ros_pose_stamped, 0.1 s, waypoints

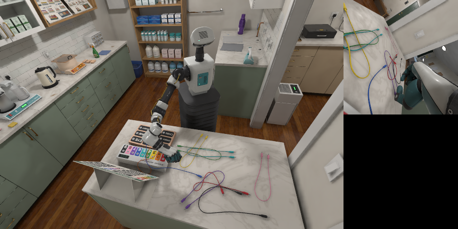R 594 -385 1006, 49 7 -87, 36 89 27, 6, tips 18 32 106, 18 62 108, 6 44 74, -10 40 66, -21 39 59. Base. Camera 1122 -451 1898, -73 12 -68, 24 97 -9
pose: {position: {x: 0.5942, y: -0.3851, z: 1.0059}, orientation: {x: 0.214, y: 0.942, z: 0.090, w: 0.241}}
gripper: {position: 0.0056}
thumb: {thumb_x: 0.0176, thumb_y: 0.0321, thumb_z: 0.1061}
index: {index_x: 0.0179, index_y: 0.0617, index_z: 0.1078}
middle: {middle_x: 0.0065, middle_y: 0.0436, middle_z: 0.0742}
ring: {ring_x: -0.0100, ring_y: 0.0404, ring_z: 0.0660}
little: {little_x: -0.0211, little_y: 0.0395, little_z: 0.0594}
base: {forward: 0.0000, left: 0.0000, turn_left: 0.000}

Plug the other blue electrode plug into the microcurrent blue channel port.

pose: {position: {x: 0.6167, y: -0.3786, z: 0.9871}, orientation: {x: 0.355, y: 0.917, z: 0.068, w: 0.168}}
gripper: {position: 0.0060}
thumb: {thumb_x: 0.0175, thumb_y: 0.0312, thumb_z: 0.1066}
index: {index_x: 0.0177, index_y: 0.0619, index_z: 0.1079}
middle: {middle_x: 0.0064, middle_y: 0.0437, middle_z: 0.0744}
ring: {ring_x: -0.0101, ring_y: 0.0404, ring_z: 0.0661}
little: {little_x: -0.0208, little_y: 0.0394, little_z: 0.0594}
base: {forward: -0.0002, left: -0.0003, turn_left: 0.000}
